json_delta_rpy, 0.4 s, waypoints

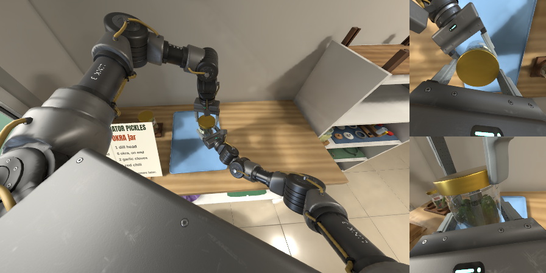R 558 241 140, 53 85 -5, 85 -53 0, 81. L 552 231 209, -1 -1 -100, -21 98 0, 89. Base. Head 26 53. Camera 117 32 721, 54 26 -80, 43 -90 0

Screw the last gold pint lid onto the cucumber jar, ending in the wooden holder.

{"right": {"position": {"x": -0.7, "y": -0.7, "z": 0.5}, "rotation": {"roll": 0.1, "pitch": -0.1, "yaw": 0.0}, "grip": 0.63}, "left": {"position": {"x": -0.3, "y": 0.9, "z": -0.2}, "rotation": {"roll": 0.7, "pitch": -0.3, "yaw": -12.2}, "grip": 0.69}}
